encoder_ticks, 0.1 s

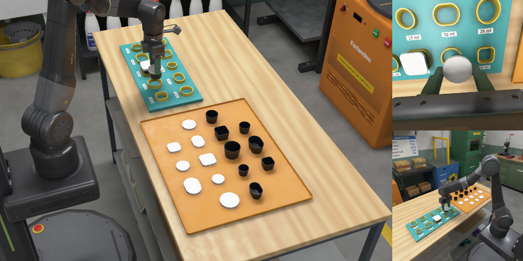R joints -37 31 86 0 63 38, 482 236 928, 0 -1 -100, -1 -100 1, 53. Torso joints 388. Base. Camera 69 -1273 2015, 27 69 -67, 94 -35 1
1626,2405,3025,2044,2764,2476,53,388,0,0,2048

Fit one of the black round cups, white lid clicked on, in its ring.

1608,2419,3028,2049,2746,2493,43,388,0,0,2048
